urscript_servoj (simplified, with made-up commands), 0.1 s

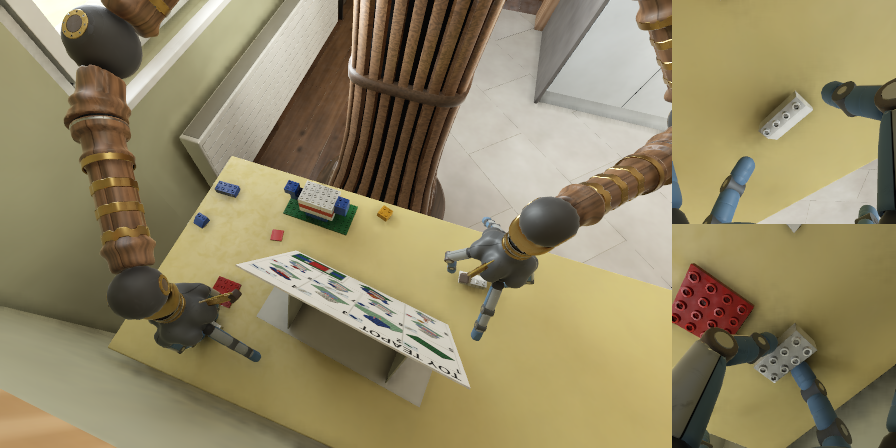R joints 35 69 -104 69 74 -70 47, 771 -240 725, 0 0 -100, 99 -14 0, 28, tips 0 -23 180, 146 0 157, 0 25 181, -146 0 158. L joints 91 54 -118 125 45 -91 137, 440 331 749, 0 0 -100, 7 -100 0, 106, tips 0 63 179, 146 0 158, 0 -63 179, -146 0 157. Torso joints 354. Base. Camera 785 94 1493, -43 -16 -89, -35 94 0
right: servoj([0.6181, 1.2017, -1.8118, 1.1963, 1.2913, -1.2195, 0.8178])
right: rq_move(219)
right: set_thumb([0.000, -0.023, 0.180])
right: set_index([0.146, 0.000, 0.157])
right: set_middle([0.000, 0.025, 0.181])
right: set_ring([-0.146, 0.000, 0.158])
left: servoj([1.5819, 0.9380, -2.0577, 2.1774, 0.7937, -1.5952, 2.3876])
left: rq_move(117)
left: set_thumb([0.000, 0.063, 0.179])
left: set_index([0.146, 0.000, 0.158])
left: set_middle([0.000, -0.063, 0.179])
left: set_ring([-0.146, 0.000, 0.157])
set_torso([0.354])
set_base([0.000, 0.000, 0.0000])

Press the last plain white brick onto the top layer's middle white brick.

right: servoj([0.6269, 1.2092, -1.8077, 1.2150, 1.2923, -1.2309, 0.8242])
right: rq_move(241)
right: set_thumb([0.000, 0.000, 0.166])
right: set_index([0.139, 0.000, 0.163])
right: set_middle([0.000, -0.004, 0.161])
right: set_ring([-0.139, 0.000, 0.164])
left: set_thumb([0.000, 0.062, 0.179])
left: set_ring([-0.146, 0.000, 0.158])
